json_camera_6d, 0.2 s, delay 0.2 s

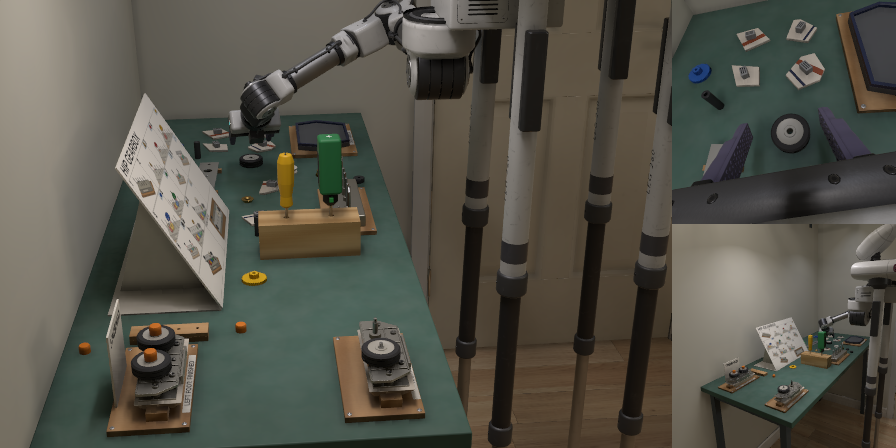R -200 -202 2188, -18 27 95, 97 -11 21, 74. Base. Camera 781, -1 -91 -41
{"arm": {"position": [-0.200, -0.202, 2.188], "rotation": [-0.162, -0.956, 0.243, 0.971, -0.110, 0.212], "gripper": 0.074}, "base": [0.000, 0.000, 0.000]}

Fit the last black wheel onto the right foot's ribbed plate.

{"arm": {"position": [-0.202, -0.174, 2.214], "rotation": [-0.162, -0.956, 0.244, 0.971, -0.110, 0.212], "gripper": 0.074}, "base": [0.000, 0.000, 0.000]}
